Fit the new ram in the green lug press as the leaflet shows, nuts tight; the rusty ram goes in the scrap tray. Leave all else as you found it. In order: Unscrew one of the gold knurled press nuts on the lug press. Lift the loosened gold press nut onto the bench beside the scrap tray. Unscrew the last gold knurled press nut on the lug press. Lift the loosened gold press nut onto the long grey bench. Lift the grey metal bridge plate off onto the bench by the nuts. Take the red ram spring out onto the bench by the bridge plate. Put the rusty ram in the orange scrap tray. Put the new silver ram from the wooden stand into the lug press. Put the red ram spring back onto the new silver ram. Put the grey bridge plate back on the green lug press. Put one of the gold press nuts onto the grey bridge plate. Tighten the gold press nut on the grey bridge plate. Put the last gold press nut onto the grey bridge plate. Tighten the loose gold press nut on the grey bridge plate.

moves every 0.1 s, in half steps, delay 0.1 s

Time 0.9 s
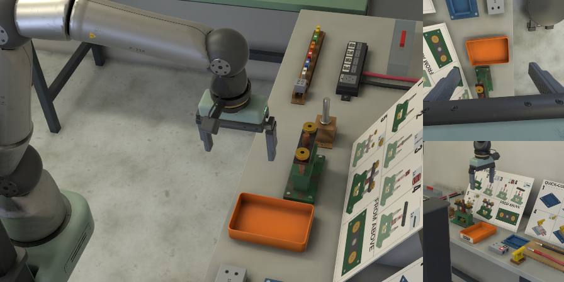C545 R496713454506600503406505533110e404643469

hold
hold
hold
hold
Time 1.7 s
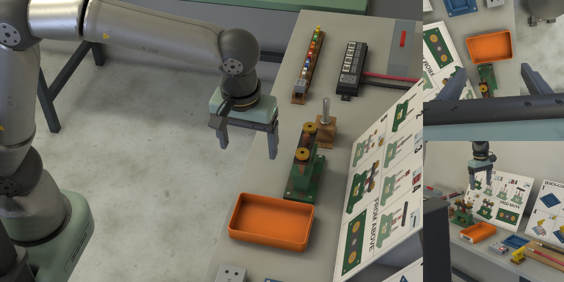C545 R501717459505600503409504541086e408644471

R562550563500530504500
R562552563500530504486
R560550563499530503500
R560548563499530503487
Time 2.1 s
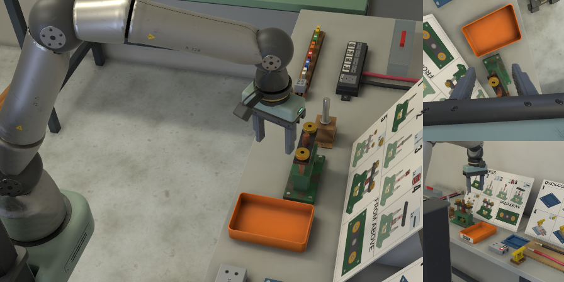C545 R514728473502600501421501561057e423651475

R559548562499530503500
R554546555498526501494
R540534542500520500500
R527522528500514500500
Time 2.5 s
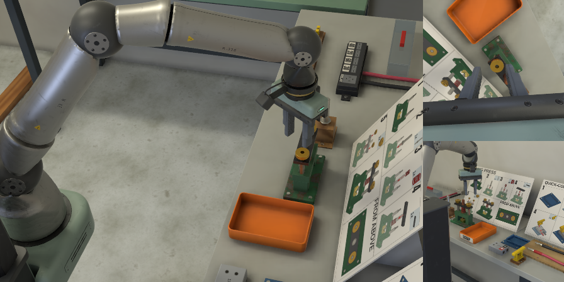C545 R527739486500600500436500576038e437660482

R514510513e513512501
hold
hold
hold
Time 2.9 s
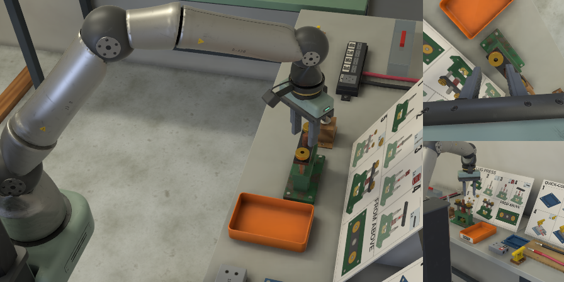C545 R529740488500600500439500579038e441664484

R497524503
R494548507
R496554506
R498548501
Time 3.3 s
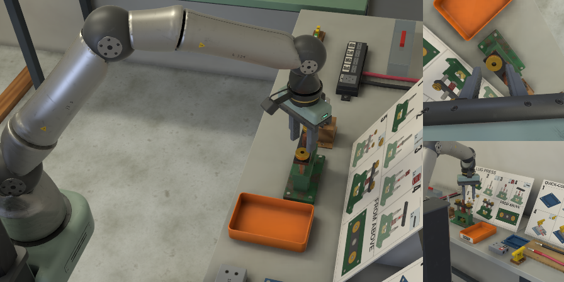C545 R529747489500600500439500579038e441664484

R500540500
R500532500
R500518500
hold
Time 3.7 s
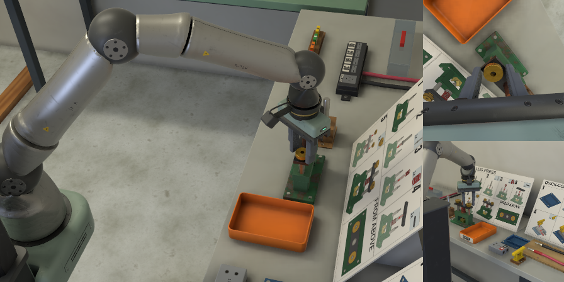C545 R529755489500600500439500579038e443666485

hold
R500500500500500500462
hold
hold
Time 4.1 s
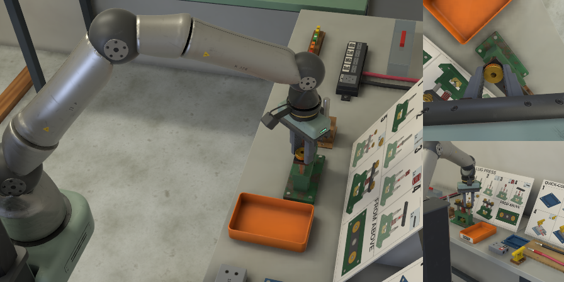C545 R529756489500600500439500579029e444666485

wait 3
R500500500500454500500
R500500500500408500500
R500500500500394500500e504498468
R500500500500392500500
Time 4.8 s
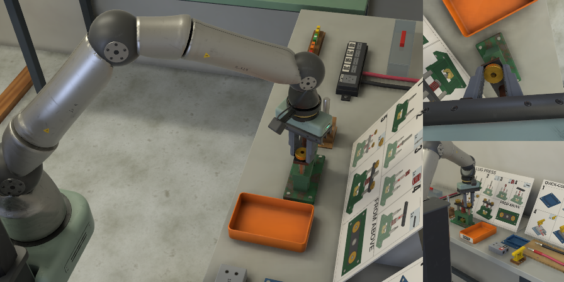C545 R529756489500600500416500553029e444666483

R500500500500392500500
R500500500500392500500
R500500500501392502500
R500500500501392502500e504504468
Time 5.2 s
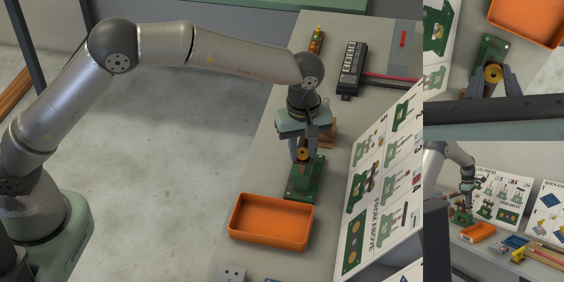C545 R529756489500600500404500473028e444666477

R500500500500392500500
R500500500500394500500
R500500500500394500500
R500500500501392502500e504508470
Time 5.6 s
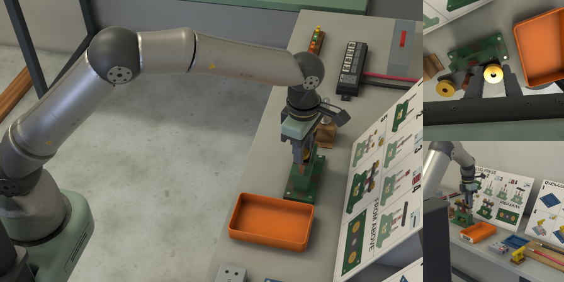C545 R529756489501600500455500411028e445667471

R500500500501392502500
R500500500500392500500
R500500500500392500500
R500500500500392500500e505512467
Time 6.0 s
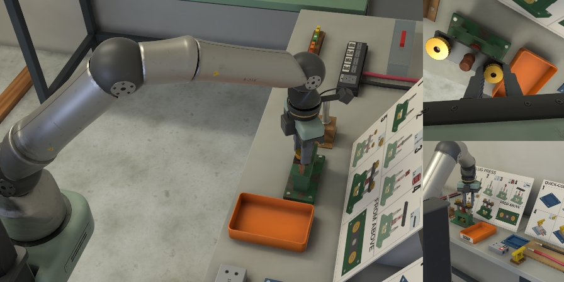C545 R529756489500600500536500407028e446668465

R500500500500392500500
R500500500502392499500
R500500500502392499500
R500500500500392500500
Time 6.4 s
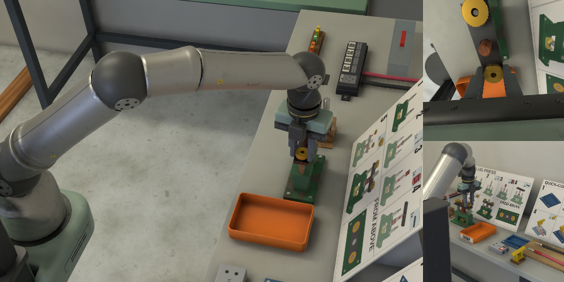C545 R529755489500600500593500464028e448671458

R500500500500392500500e507518471
R500500500500394500500
R500500500500394500500
R500500500500392500500e507520471
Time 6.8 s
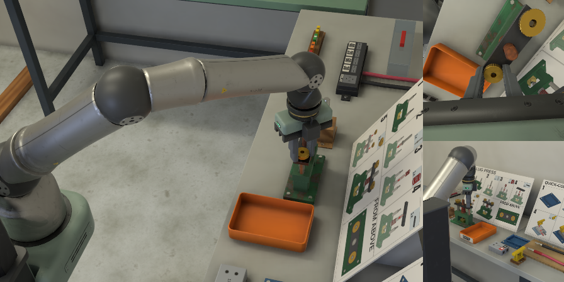C545 R529755489500600500589500545028e449674453

R500500500500392500500
R500500500500392500500
R500500500500392500500
R500500500500408500510e508522477
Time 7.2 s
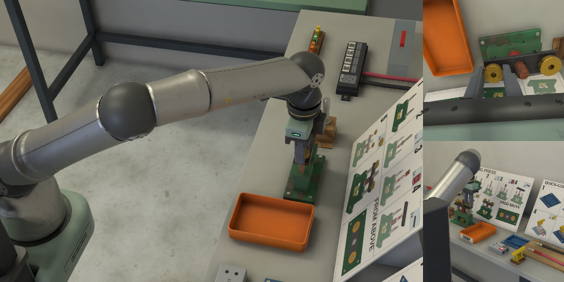C545 R529755489500600500526500597028e451679447

R500500500500484500500
R500500500501566502500
R499500503500602500500
R500500500500608500500
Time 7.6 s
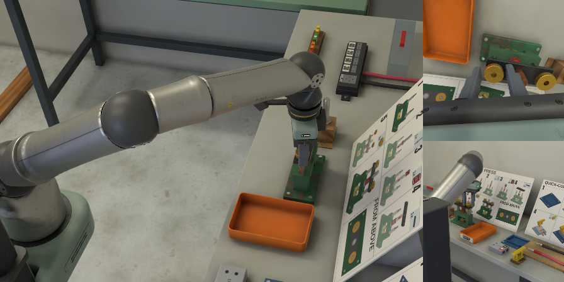C545 R529755489500600500513500599038e451680446

R499500498500608500500e493482520
R500500500500608500500
R500500500500608500500
R499500503500608500500
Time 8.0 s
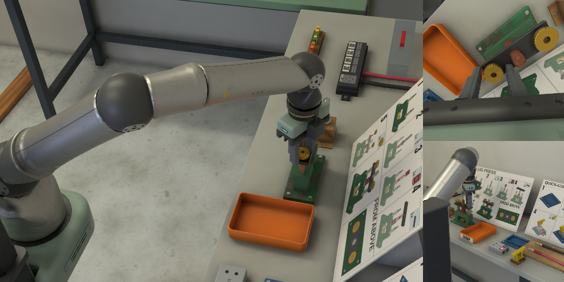C545 R529755489500600500583500557038e449675451

R500500500500608500500e493486525
R500500500500608500500
R500500500500608500500
R500500500500608500500
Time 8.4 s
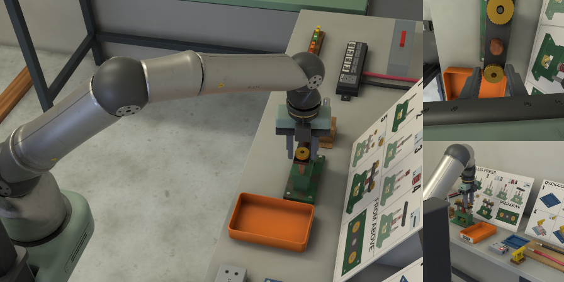C545 R529755489500600500597500476038e448671457

R500498500500606500500e497490523
R500500500500606500500
R499500498500608500500
R500500500500608500500
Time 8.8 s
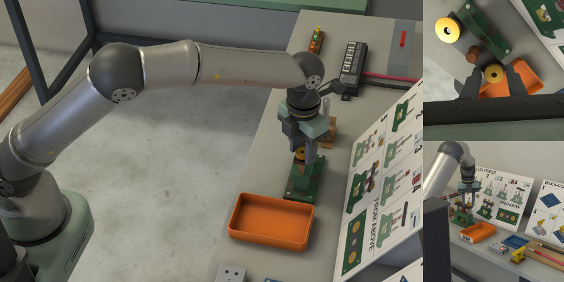C545 R529755489500600500548500412038e446669463

R500500500500608500500e497494523
R500500500500606500500
R500500500500608500500
R501500502500608500500
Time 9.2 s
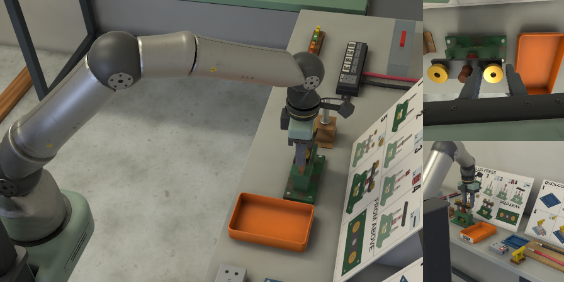C545 R529755489500600500467500405038e445667469

R500500500500608500500
R499500498500608500500e498498520
R500500500500606500500
R500500500500606500500
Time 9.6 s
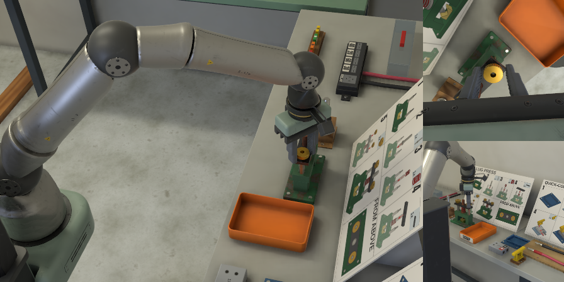C545 R529755489500600500408500461038e444666475

R501500502500608500500
R500500500500608500500
R500500500500608500500e496500521
R500500500500600500500
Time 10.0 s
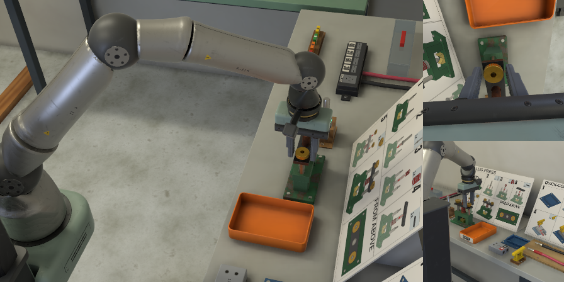C545 R529755489500600500409500542038e444666482

R499500498500560500500
R500500500500520500500
hold
hold
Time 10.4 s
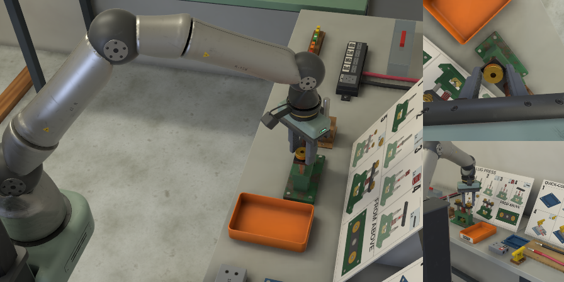C545 R529755489500600500440500580038e444666485

R500500500500452500462
R500500500500406500500
R500500500500392500500
R500500500500392500500e502498469
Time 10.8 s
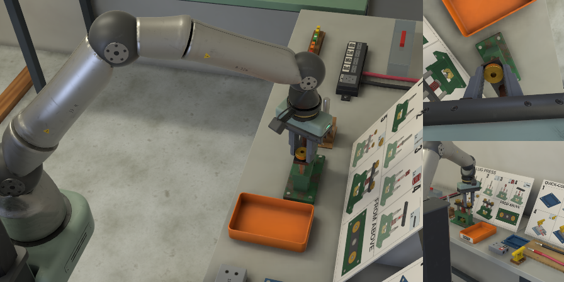C545 R529755489500600500416500554029e444666483

R500500500500392500500
R500500500500392500500
R500500500500394500500
R500500500502392499500
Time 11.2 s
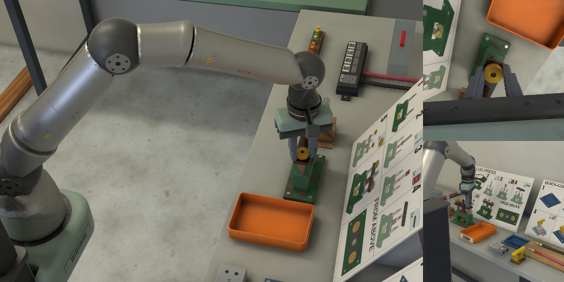C545 R529755489500600500404500473029e445666477

R500500500502392499500e504504468
R500500500500394500500
R500500500500392500500
R500500500500392500500
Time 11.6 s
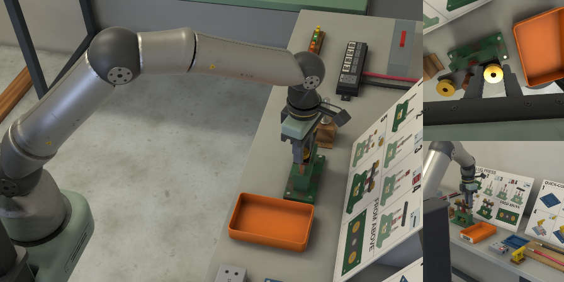C545 R529755489500600500455500411029e445667471

R500500500500392500500e505508467
R500500500500392500500
R500500500500392500500
R500500500500394500500
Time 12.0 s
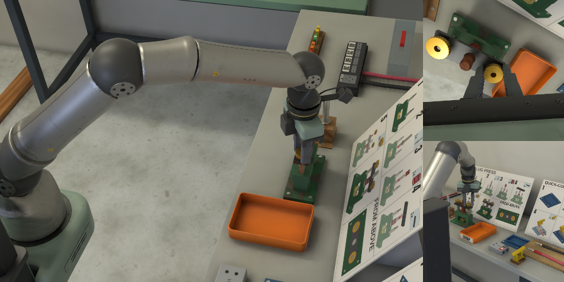C545 R529755489500600500536500407029e446669464

R500500500500394500500
R500500500500392500500e508514468
R500500500500392500500
R500500500500392500500
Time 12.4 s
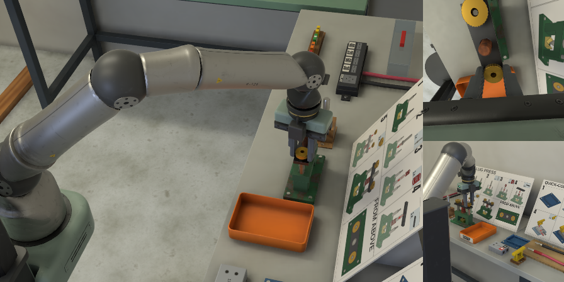C545 R529755489500600500593500464029e448671458

R500500500500392500500
R500500500500392500500e507520471
R500500500500392500500
R500500500500392500500
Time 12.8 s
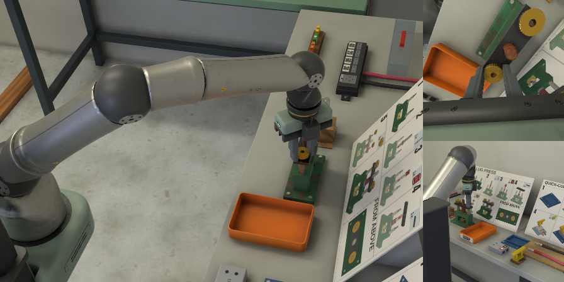C545 R529755489500600500589500545029e449674452

R500500500500392500500
R500500500501392502500e510522472
R500500500501392502500
R500500500500408500510
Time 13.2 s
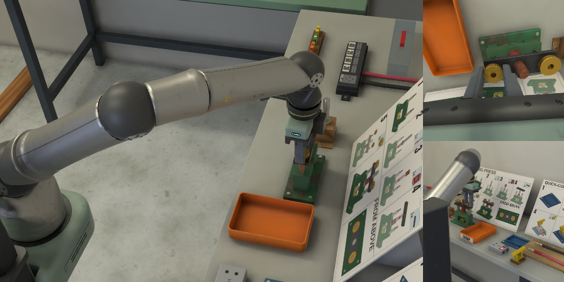C545 R529755489500600500526500597029e451679447

R500500500500486500500
R500500500500568500500e496490511
R498500501500602500500
R498500501500608500500
